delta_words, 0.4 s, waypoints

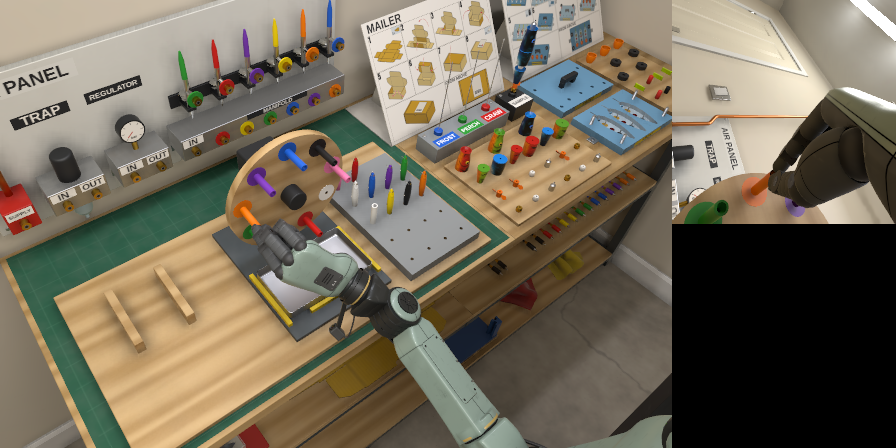R -102 731 635, -66 -6 74, -50 -70 -51, 0, tips 19 46 149, 22 66 150, 8 53 90, -14 48 80. Base. Camera 1732, 2 74 67, 100 -3 0

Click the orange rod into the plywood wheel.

R left 5 away 6t501510497i501489497m500500496r500500496 B500500500
